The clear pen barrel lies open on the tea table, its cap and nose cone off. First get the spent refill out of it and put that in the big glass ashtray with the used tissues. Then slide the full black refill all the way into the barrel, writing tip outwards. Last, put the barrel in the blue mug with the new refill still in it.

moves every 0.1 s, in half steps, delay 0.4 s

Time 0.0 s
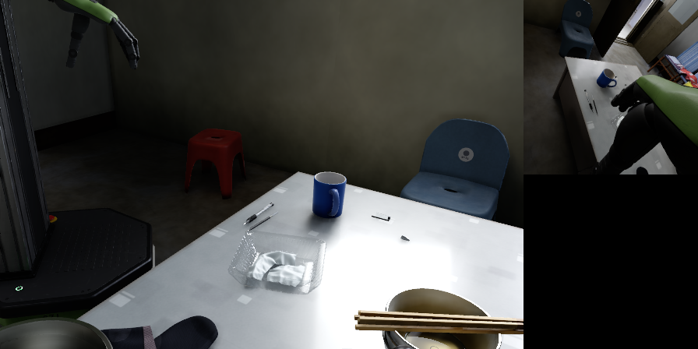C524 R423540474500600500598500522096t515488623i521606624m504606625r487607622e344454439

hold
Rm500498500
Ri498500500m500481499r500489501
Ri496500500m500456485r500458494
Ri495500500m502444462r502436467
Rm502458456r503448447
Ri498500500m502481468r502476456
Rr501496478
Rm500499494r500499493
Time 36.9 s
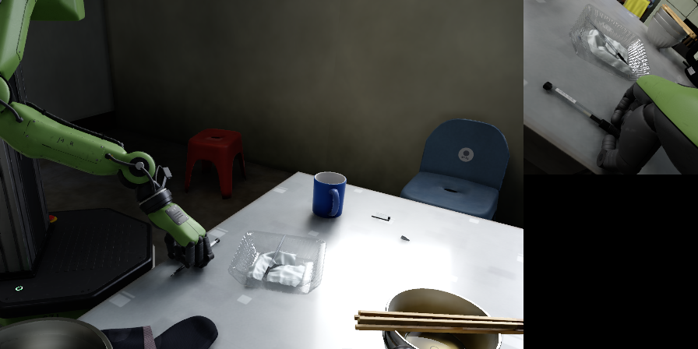C524 R468636441500600500589500453008t518531606i518563608m506544574r490540566e381553443

Rt500504500i501495500
Rt500501499i500499499
Rt500503498i500497497m500500498r500500498
Rt501505497i501495496m500500497r500500497
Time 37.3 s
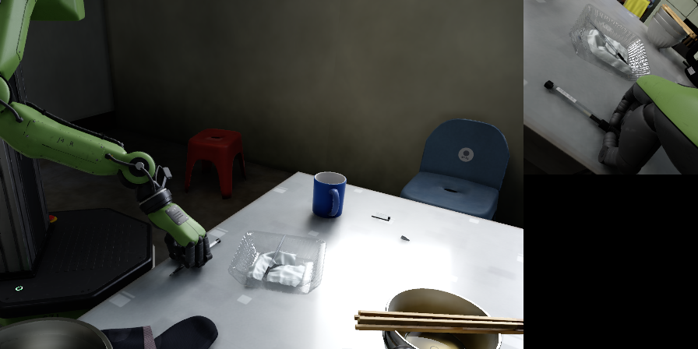C524 R468636441500600500589500453003t518533606i518558608m506544574r490540566e381553443

Rm500500497
Rt501506497i501494497m500500497r500500497
R500496500m500500497r500500497
R500494500498500502500m500500497
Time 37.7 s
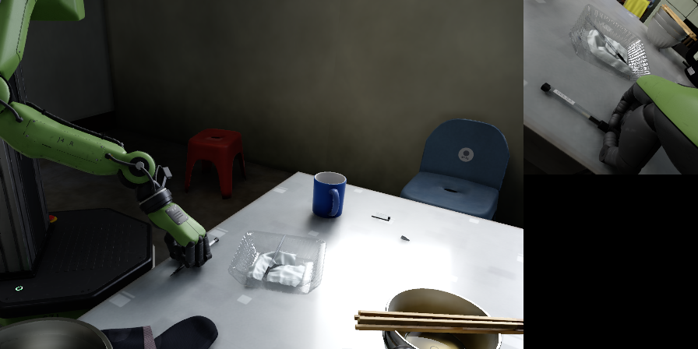C524 R468636441500600500589500453001t517534606i519556608m506544574r490540565e381553443

R500488500m500500497r500500497
R500480502496500502500
R500472500494498503500m500500497r500501497
R500468500492498503500
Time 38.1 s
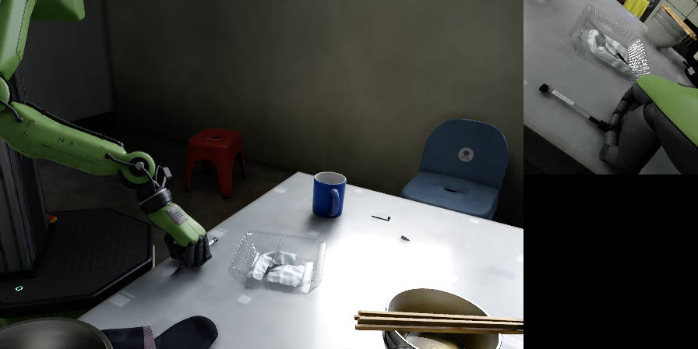C524 R468636441500600500589500453000t518535606i519555607m506544570r490541561e380553443

R500470500494498503500m500500497r500501498
R500478502496498502500
R498488502
R500496500m500501499r500501499
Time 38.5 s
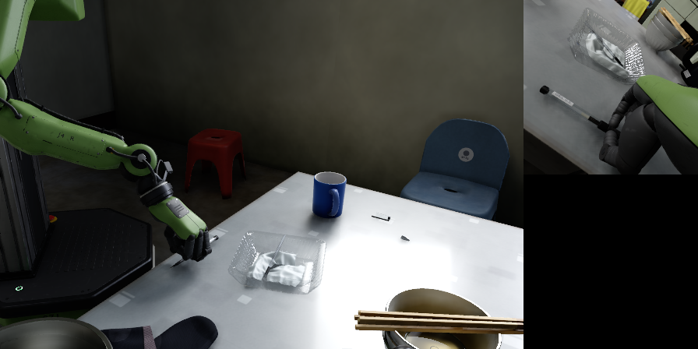C524 R468632440499600497589500454000t518535606i519555607m506544566r490541558e380552441

R500500500500500500500
hold
hold
R506494503498496500500
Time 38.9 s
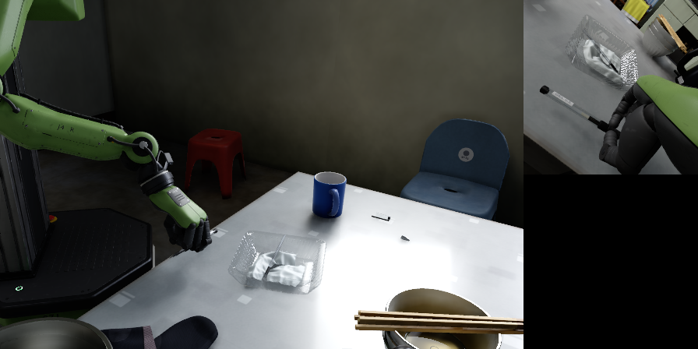C524 R468628440497600494589500455000t518535606i519555607m506544564r490542556e380550439

R513490508496492501500
R524480517492484501500
R533474524488478502500
R542466529484472502500
R549462534482468502500
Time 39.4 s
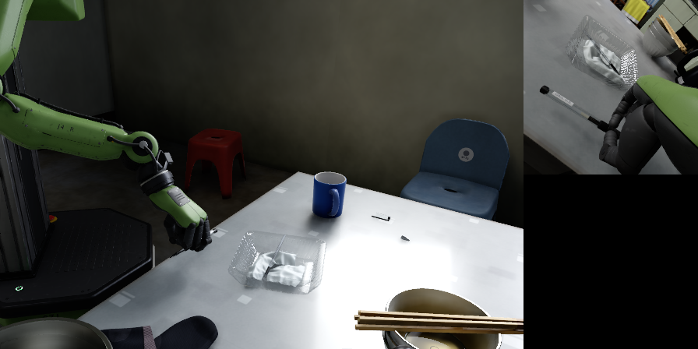C524 R468627441497600494590500456000t518535606i519555607m506545563r490543556e380550439

R551458538480466503500
R553458538480466501500
R553458538482466498500
R553458538482466498500
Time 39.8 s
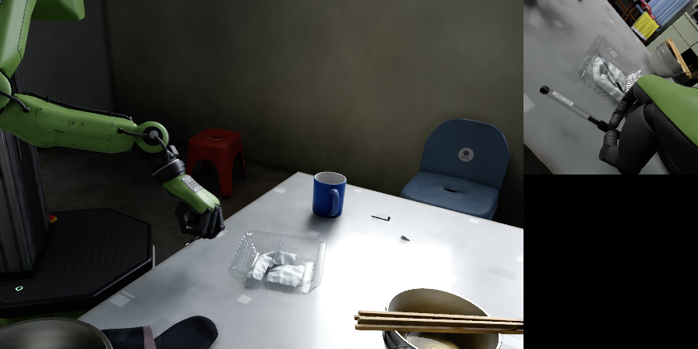C524 R474622445498599485595497470000t518535606i519555607m506545563r490543556e383552441

R553456538480466499500
R553456540480466499500
R556458541479468497500
R560462543481468494500
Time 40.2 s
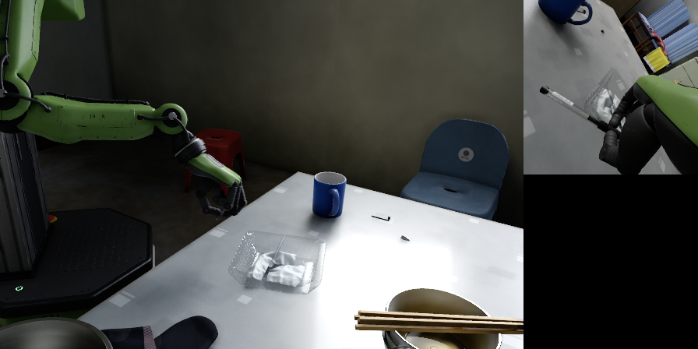C524 R486613452503596472600495495000t518535606i519555607m506545563r490543556e390556446

R564468546481466494500
R567472548481466492500
R567474550481468490500
R569476552481468490500
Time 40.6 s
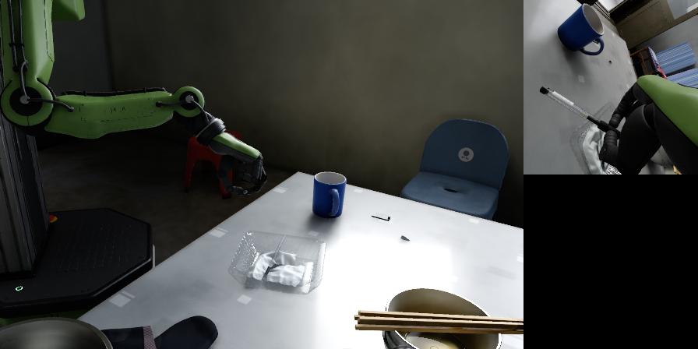C524 R497604460513591460598495519000t518535606i519555607m506545563r490543556e397559453

R569476554480468488500
R567476552478468489500
R565478550476470489500
R565478550476472487500
